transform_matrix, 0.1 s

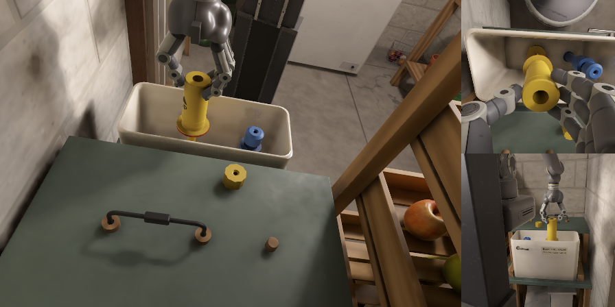R 500 -36 1001, -1 3 -100, -29 96 3, 51, tips 0 -35 175, 30 27 177, 0 39 179, -30 26 177. Camera 980 145 1392, -64 -9 -76, -34 92 17
matrix: -0.958 -0.285 -0.006 0.500 -0.285 0.958 0.034 -0.036 -0.004 0.034 -0.999 1.001; gripper: 0.051; thumb: 0.000 -0.035 0.175; index: 0.030 0.027 0.177; middle: 0.000 0.039 0.179; ring: -0.030 0.026 0.177

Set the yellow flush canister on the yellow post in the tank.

matrix: -0.958 -0.285 -0.005 0.500 -0.285 0.958 0.034 -0.036 -0.005 0.034 -0.999 0.996; gripper: 0.036; thumb: 0.000 -0.026 0.173; middle: 0.000 0.025 0.176; ring: -0.030 0.027 0.177
